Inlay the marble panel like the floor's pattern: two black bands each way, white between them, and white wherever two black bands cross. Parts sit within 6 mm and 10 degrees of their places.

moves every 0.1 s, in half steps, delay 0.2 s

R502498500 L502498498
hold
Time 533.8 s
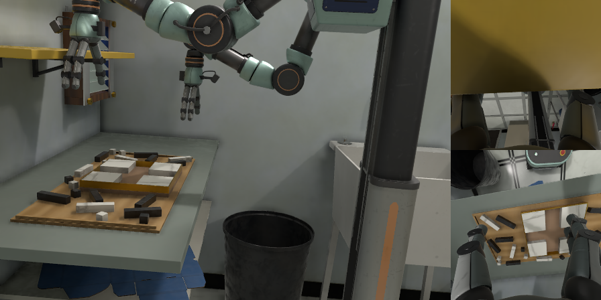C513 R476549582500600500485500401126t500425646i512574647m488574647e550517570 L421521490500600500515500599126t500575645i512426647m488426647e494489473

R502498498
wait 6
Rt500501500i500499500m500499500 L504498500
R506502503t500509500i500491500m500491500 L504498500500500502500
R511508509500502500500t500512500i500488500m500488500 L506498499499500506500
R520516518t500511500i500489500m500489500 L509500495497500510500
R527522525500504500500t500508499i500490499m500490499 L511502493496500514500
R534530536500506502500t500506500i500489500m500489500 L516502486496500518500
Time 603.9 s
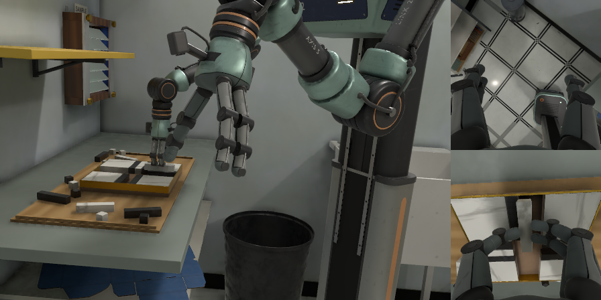C513 R454588557500600500496500400014t500484630i512515631m488515631e514494598 L493533371478592468445516582126t500575645i512426647m488426647e563519429

hold
R504502498502500500500
R506506499
R504512498
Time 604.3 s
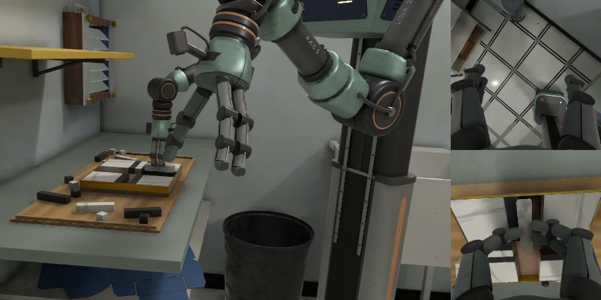C513 R454588557500600499496499400014t500484630i512515631m488515631e513494598 L493533372478592468445516582126t500575645i512426647m488426647e563519429

R502518500
R504518502
R506516503
R506510503
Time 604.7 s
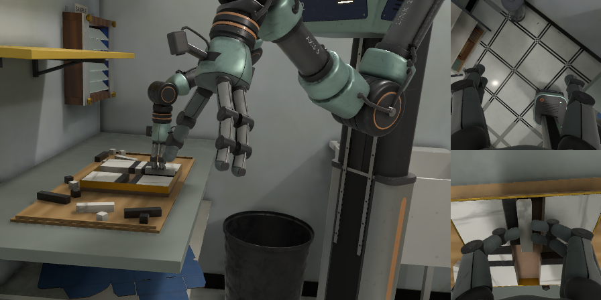C513 R455591557500600500496500400014t500484630i512515631m488515631e515497595 L493533371478592468445516582126t500575645i512426647m488426647e563519429

Rt500508495i500493497m500493497
R504500500t500503498i500497499m500498499
Rt500499500i500501500m500501500
Rt500498500i500502500m500502500
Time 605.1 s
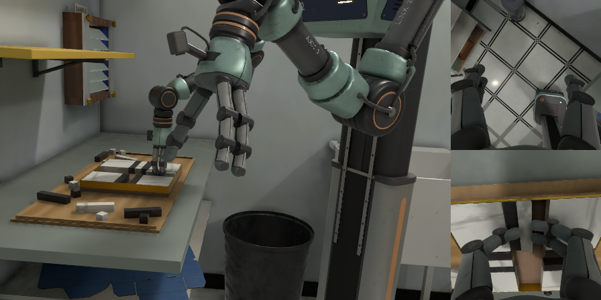C513 R455594558500600500496500400014t500484630i512515631m488515631e516499594 L493533371478592468445516582126t500575645i512426647m488426647e563519429

Rt500496500i500504500m500504500
Rt500495500i500505500m500505500
Rt500496500
hold
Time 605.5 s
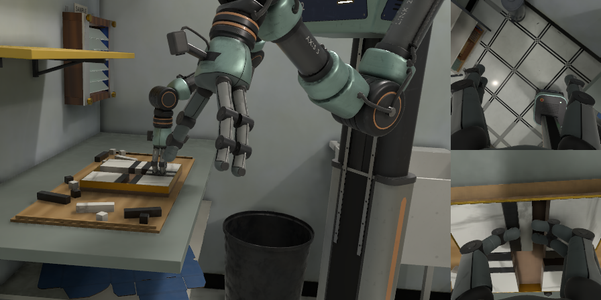C513 R455595558500600500496500400017t500482630i512517631m488517631e516499594 L493533371478592468445516582126t500575645i512426647m488426647e563519429

hold
hold
R502496498
R503490494
R502482484t500501500
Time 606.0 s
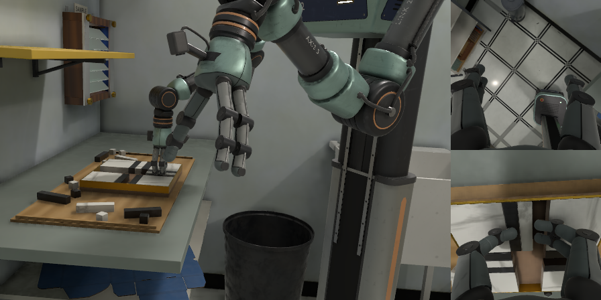C513 R455595558500600500496500400025t500478630i512520631m488520631e516499594 L493533371478592468445516582126t500575645i512426647m488426647e563519429

R500478462500496500500
R501480440500492500500
R499486415500490502500
R499492399500488502500
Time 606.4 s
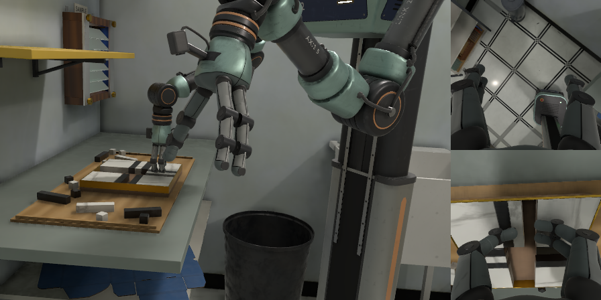C513 R455591552500600500498500400024t500479630i512520631m488520631e516500593 L493533372478592468445516582126t500575645i512426647m488426647e563519429

R498496389500484500500
R498498389500480500500
R498498393500480500500
R498498391500480500500
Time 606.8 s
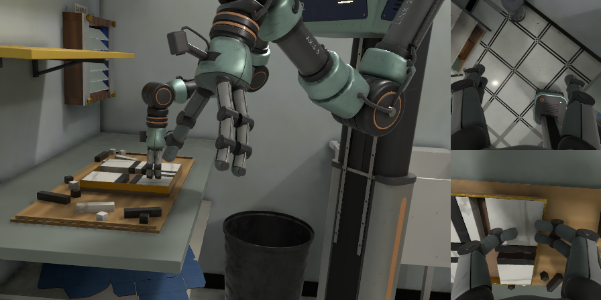C513 R454590530500600500508500400024t500479630i512520631m488520631e519514576 L493533371478592468445516582126t500575645i512426647m488426647e563519429

R498498391500480500500
R500500397502484500500
R499508401500488500500
R498518413500490500500
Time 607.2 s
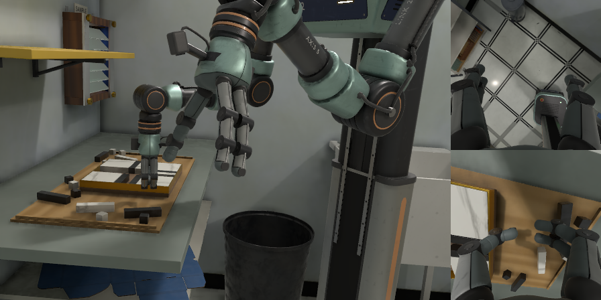C513 R454590507500600500523500403024t500479630i512520631m488520631e521523552 L493533371478592468445516582126t500575645i512426647m488426647e563519429

R499520439500492502500
R502516466
R502510486
hold
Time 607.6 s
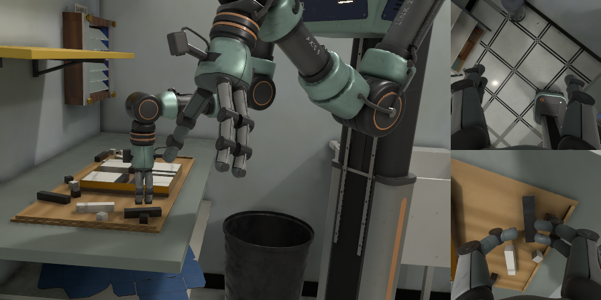C513 R453594490500600500530500404024t500479630i512520631m488520631e520524533 L493533371478592468445516582126t500575645i512426647m488426647e563519429

hold
hold
hold
hold
hold
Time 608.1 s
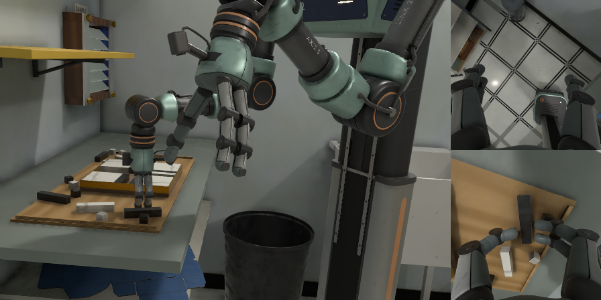C513 R453595489500600500529500404024t500479630i512520631m488520631e520524531 L493533371478592468445516582126t500575645i512426647m488426647e563519429

R502498502
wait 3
R502508502
R502516502
R500516502
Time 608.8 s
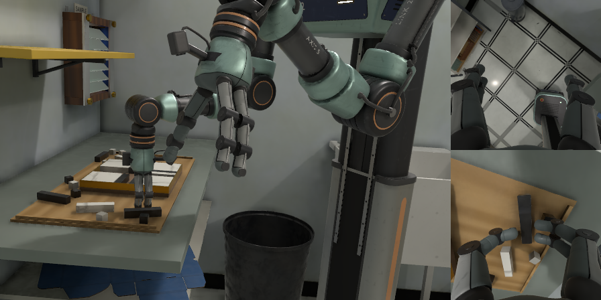C513 R453595489500600500529500404024t500479630i512520631m488520631e520524531 L493533371478592468445516582126t500575645i512426647m488426647e563519429

R500514500
R502508500
hold
hold
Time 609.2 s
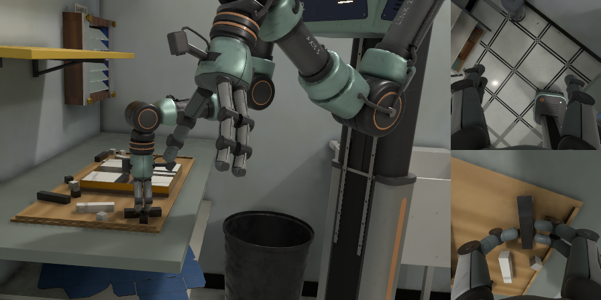C513 R453599490500600500529500404024t500479630i512520631m488520631e520524531 L493533371478592468445516582126t500575645i512426647m488426647e563519429

Rt500505500i500495500m500494500
hold
Ri500495500
Rt500503500i500495500m500494500
Rt500499499i500499499m500499499
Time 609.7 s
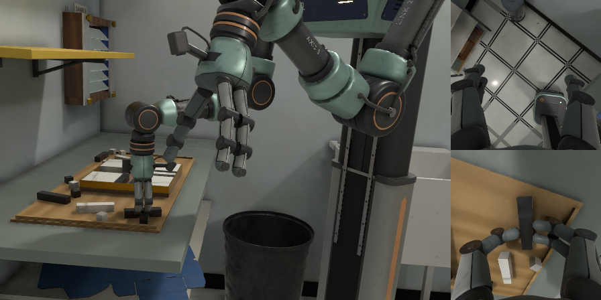C513 R453599490500600500529500404017t500483630i512517631m488517631e520524531 L493533371478592468445516582126t500575645i512426647m488426647e563519429

Rt500502498i500497498m500497498
R502494502i500498498
R500480500t500504498i500498499m500497499
R501464508i500497499
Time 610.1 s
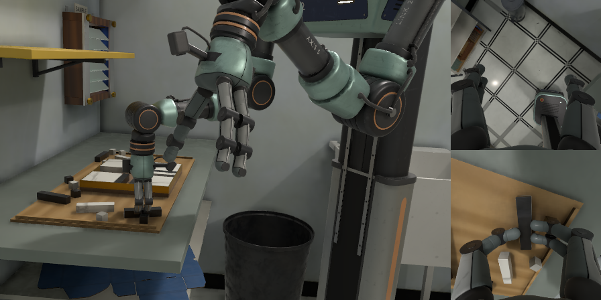C513 R453599490500600500529500404014t500483630i512515630m488514631e520524531 L493533371478592468445516582126t500575645i512426647m488426647e563519429

R502452520500502500500m500496499
R503448545500506500500t500505497i500496499
R502454573500508500500t500506497m500495498
R501468595500512500500i500495498
